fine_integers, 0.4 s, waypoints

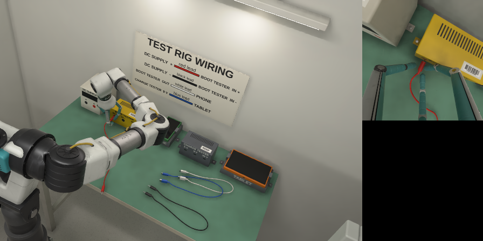R 634 -1 48, 31 -3 -95, -13 -99 -1, 22, tips 0 -25 199, 8 5 199, -15 9 199. Base. Camera -438 -610 1233, 71 18 -68, 37 -91 16
63373,-90,4842,30886,-1983,4897,2199,0,-2481,19851,838,513,19901,-1526,867,19937,0,0,0

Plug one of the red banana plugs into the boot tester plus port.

63630,-239,4900,30691,-1924,5902,3050,0,-2546,19845,2249,523,20014,-1578,881,19960,2,3,-1
